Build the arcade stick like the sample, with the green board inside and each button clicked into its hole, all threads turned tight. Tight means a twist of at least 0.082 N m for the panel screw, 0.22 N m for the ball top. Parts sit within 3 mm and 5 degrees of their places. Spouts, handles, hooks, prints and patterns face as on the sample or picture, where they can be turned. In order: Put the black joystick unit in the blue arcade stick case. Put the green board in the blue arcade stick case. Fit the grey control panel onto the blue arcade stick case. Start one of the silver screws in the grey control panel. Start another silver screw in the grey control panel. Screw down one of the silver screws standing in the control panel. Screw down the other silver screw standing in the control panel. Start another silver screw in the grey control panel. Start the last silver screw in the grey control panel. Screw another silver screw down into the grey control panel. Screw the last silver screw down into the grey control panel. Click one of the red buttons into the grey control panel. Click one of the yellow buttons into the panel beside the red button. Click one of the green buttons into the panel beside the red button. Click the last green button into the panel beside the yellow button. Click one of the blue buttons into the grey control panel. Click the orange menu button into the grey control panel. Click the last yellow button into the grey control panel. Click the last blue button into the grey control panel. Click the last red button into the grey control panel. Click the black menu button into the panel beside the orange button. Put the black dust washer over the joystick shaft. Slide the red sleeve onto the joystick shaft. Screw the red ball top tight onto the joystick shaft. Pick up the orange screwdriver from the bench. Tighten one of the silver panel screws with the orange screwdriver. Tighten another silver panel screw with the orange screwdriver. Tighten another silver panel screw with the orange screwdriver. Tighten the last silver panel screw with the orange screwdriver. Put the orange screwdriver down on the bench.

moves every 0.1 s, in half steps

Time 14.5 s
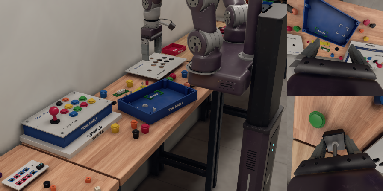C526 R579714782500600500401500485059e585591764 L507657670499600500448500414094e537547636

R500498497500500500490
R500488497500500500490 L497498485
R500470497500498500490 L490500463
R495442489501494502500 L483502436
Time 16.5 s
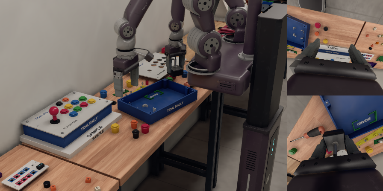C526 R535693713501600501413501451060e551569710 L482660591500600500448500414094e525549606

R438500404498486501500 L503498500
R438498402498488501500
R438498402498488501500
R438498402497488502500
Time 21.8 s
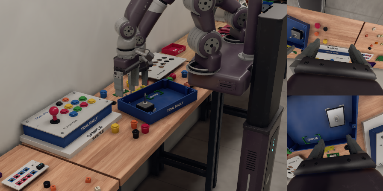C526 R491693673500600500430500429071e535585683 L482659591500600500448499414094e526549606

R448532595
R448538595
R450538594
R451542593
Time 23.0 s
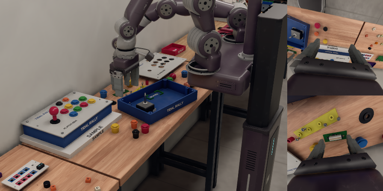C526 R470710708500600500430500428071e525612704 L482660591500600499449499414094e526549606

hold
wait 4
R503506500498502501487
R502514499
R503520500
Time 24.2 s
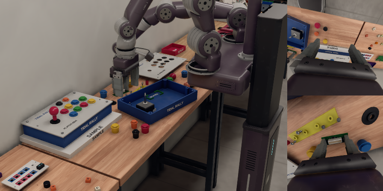C526 R470715708500600500429500429058e525617704 L482660591500600499448499414094e526549606

hold
hold
hold
R501498502500500500481
hold
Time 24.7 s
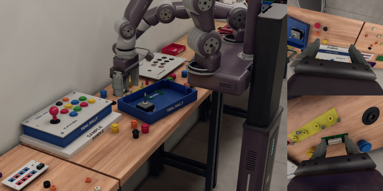C526 R470716708500600500429500429046e525617704 L482660591500600499448499414094e526549606

R503498500
hold
R503490500
R503476500500500500496
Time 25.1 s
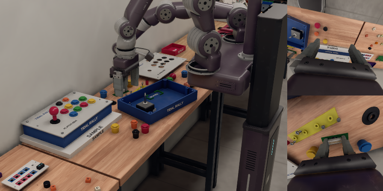C526 R470715708500600500429500429042e525617704 L482660591500600499448499414094e526549606

R507454500
R513430498
R528418494
R550420491
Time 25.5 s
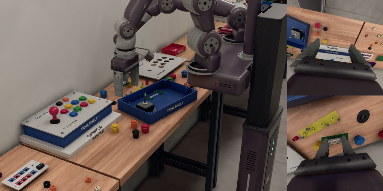C526 R472703708499600500429499429042e527603704 L482660591500600499448499414094e526549606

R574434486
R591456483
R602474480500498497500
R605484478
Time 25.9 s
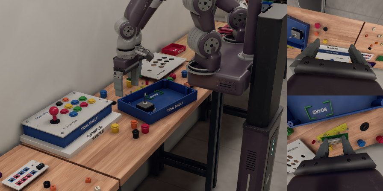C526 R490693704499600500430499429042e535584702 L482660591500600499449499414094e526549606

R602490473
R593498464e525458480 Le500502500
R572524467
R543562478
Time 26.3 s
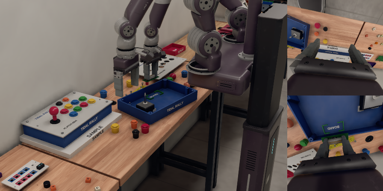C526 R508694698500600500430500428042e540577698 L482659591500600499449499414094e526549606

R520578490
R508568497
R504542499
R503516500
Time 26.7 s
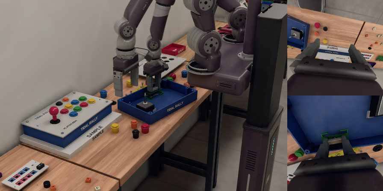C526 R510708696500600500430500428042e535587697 L482660591500600499448499414094e526549606

hold
hold
hold
hold
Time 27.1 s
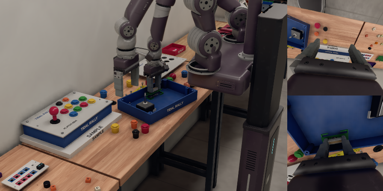C526 R510709696500600500430500428042e534587697 L482659591500600499449499414094e526549606

R501504502496498501500
R502510503494496502500
R504514502494498502500
R504514502
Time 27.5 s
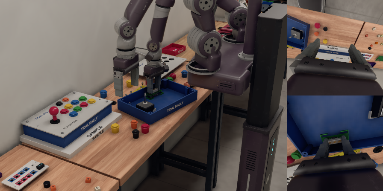C526 R510711697499600497431497427042e534589699 L482660591500600499448499414094e526549606

R503512500
R503512500
R503512500
R503510500
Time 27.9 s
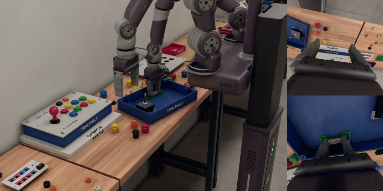C526 R510714697499600496431497427042e533592699 L482660591500600499448499414094e526549606

hold
hold
R503502500500500500510
hold
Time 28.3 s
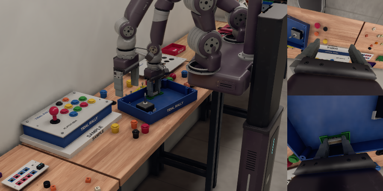C526 R510714697499600497431498427044e533592698 L482660591500600499448499414094e526549606

hold
hold
R503488500
R503472500
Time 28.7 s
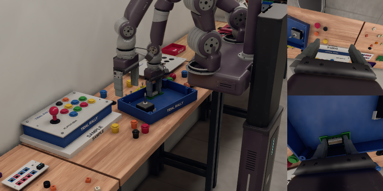C526 R510714697499600497431497427052e533592699 L482660591500600499448499414094e526549606

R501448502498508501500
R501424504500524500500
R502410513500534497500
R504408532500538497500
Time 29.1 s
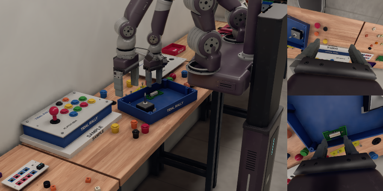C526 R510700698499600497422497438052e538580699 L482660591500600500448499414094e526549606

R507424557502538499500
R509452580502538499500
R511482596500538497500
R511504603500538497500
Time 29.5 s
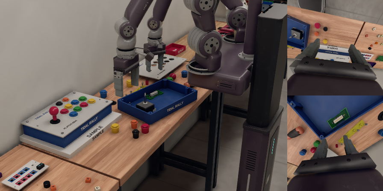C526 R511689713499600497408498462052e545572709 L482659591500600500448499414094e526549606

R514518604502538499500
R513522602502538499500
R513524602502538499500
R513524602503538500500
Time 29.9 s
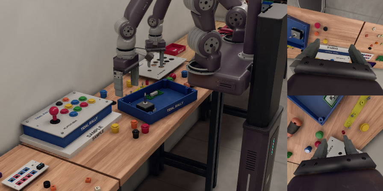C526 R513693734499600497401499489052e545577723 L482660591500600500448499414094e526549606

R514526604503538500500
R513526602504538499500
R513526602504540499500
R513526602502538499500
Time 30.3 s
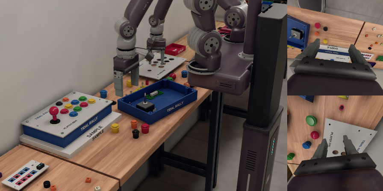C526 R515698756499600499401500517052e547584736 L482659591500600500448499414094e526549606

R513528602503538500500
R513530599503538500500
R512534588503536500500
R510536567503532500500
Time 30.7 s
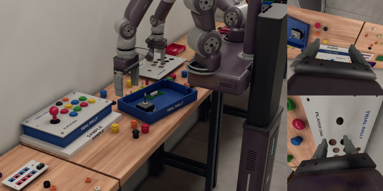C526 R517704776499600499409500542052e549594747 L482659591500600499448499414094e526549606

R506530542503524500500
R504514519
hold
hold
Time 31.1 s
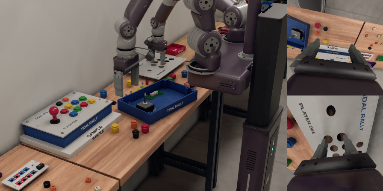C526 R517708782499600500414499552052e550599750 L482659591500600499448499414094e526549606

hold
R502500499
hold
R502500499
R500500497
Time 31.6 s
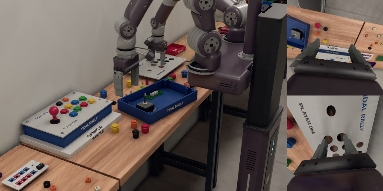C526 R517708782499600500414499552052e550599750 L482659591500600499448499414094e526549606

hold
hold
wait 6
R503498500500500500485
hold
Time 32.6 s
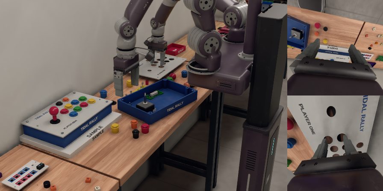C526 R517709781499600500414499552038e550600750 L482659591500600499448499414094e526549606

hold
hold
R502502499
R502510499
R503516500
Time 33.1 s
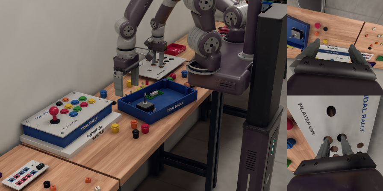C526 R517710781499600500414499552037e550600750 L482659591500600499448499414094e526549606

R503518500
R503518500
R503514498
R502508499
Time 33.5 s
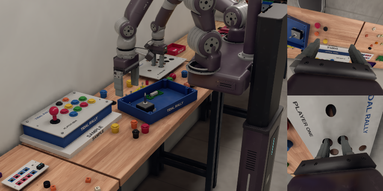C526 R517714782500600500414500552037e549604751 L482659591500600499448499414094e526549606

hold
hold
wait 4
R503496500
hold
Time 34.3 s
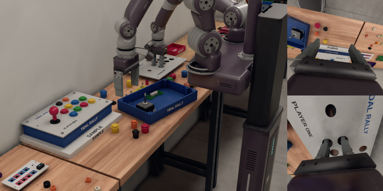C526 R517714782499600500414499552037e549604751 L482659591500600499448499414094e526549606

hold
hold
R502498499500500500463
hold
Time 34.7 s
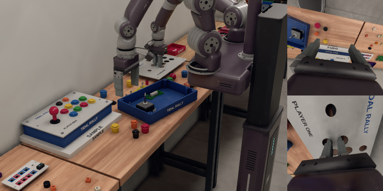C526 R517714782499600500414499552014e549604751 L482659591500600499448499414094e526549606

hold
hold
R500490497
R500472497500502500500
R499452481500504500500
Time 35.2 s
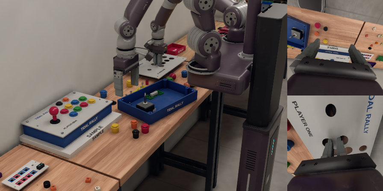C526 R517711781500600500415500553014e549602751 L482659591500600499448499414094e526549606

R498438447500504500500
R498434415500504500500
R496444396500504500500
R497460388500506500500
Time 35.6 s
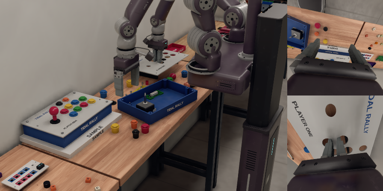C526 R517701763500600501417499556014e548588741 L482659591500600499449499414094e526549606

R498472385500506500500
R496474386498504501500
R498474385497504500500
R498474385499504498500
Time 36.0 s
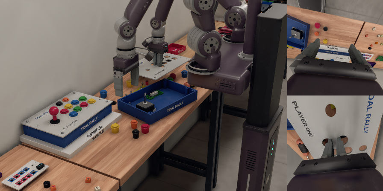C526 R516696739500600500420500560014e546580727 L482659591500600499448499414094e526549606

R498474385500504500500
R498474385498504501500
R498474385498506501500
R498474385
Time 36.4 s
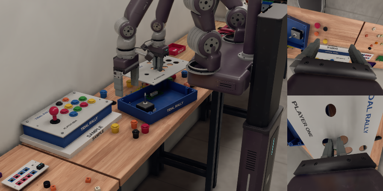C526 R516692715500600501423499564014e545574711 L482660591500600499448499414094e526549606

R498474385500504500500
R498474385498504501500
R498474385498504501500
R498480385498504501500
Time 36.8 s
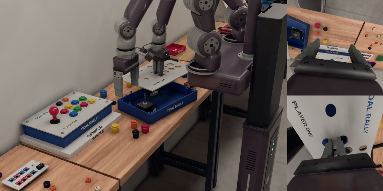C526 R515688691500600501425499567014e546570695 L482660591500600499448499414094e526549606

R498488385498504501500
R500502401498504501500
R501518430498504501500
R501524460
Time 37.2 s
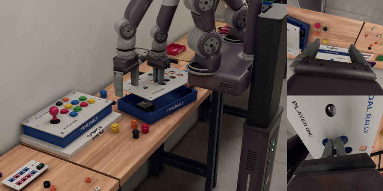C526 R515691672500600500428500569014e546572682 L482660590500600499448499414094e526549606

R501512484
R500498497500500500500
R503494500
hold
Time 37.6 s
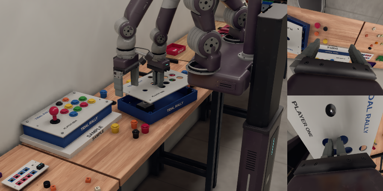C526 R515692671500600500428500569014e545574681 L482659591500600499448499414094e526549606

hold
hold
hold
R504494502
hold
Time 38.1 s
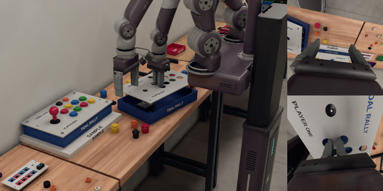C526 R515693671500600500428500569014e545574681 L482660591500600499448499414094e526549606

hold
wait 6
R503506500501500502500
R500522500502500503500
R502534499
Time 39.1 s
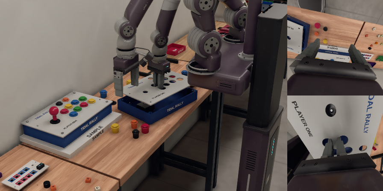C526 R515695671499600500428499569014e544577680 L482660591500600499448499414094e526549606

R503534500
R504528502
R504518502
R503510500e485512496 Le499502498
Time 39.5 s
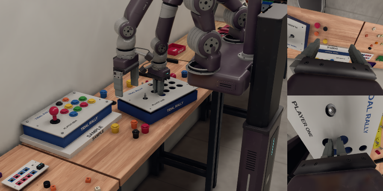C526 R514703671499600501428499569014e541582679 L482660591500600499448499414094e526549606

R503508500
R503508500
R503506500
hold
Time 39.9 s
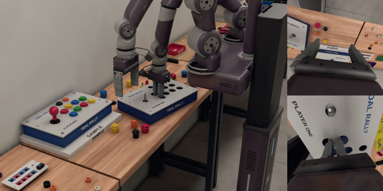C526 R514706671499600501428499569014e538584678 L482660591500600499448499414094e526549606

R503496500
hold
hold
R503500500500500500514 L503498500500500500460
L503498500500500500460
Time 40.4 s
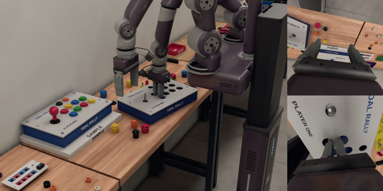C526 R514706671499600501428499569014e538584678 L482660591500600499448499414073e526549606

L503498500501500502460
L503498500501500502468
hold
hold
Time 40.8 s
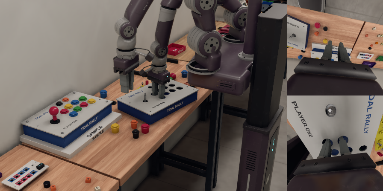C526 R514706671499600501428499569028e538585678 L482660590499600500448500414022e526549606

R504490502 L503500515500492500500
R503472500 L501504539500476500500
R504454505500492500500 L500508564500466500500
R511444515500478500500 L498510583500462500500
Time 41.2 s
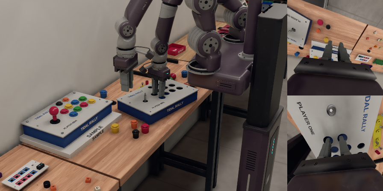C526 R515701671499600501426498568028e540580679 L482661598499600500461500408022e525549609

R520444525500468500500 L498512593500462500500
R528448532500464500500 L499512597500462500500
R533454538499462498500 L499512597501462502500
R535460541500462497500 L498512596501462502500
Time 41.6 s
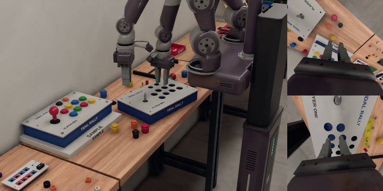C526 R520690678498600500412499547028e547570684 L481664618499600499488499401022e523550617

R536462546502462499500 L498514596503462500500
R537464547502462499500 L499514597503462500500
R539466546502462499500 L499512597503464500500
R540468548502462499500 L499512597503464500500
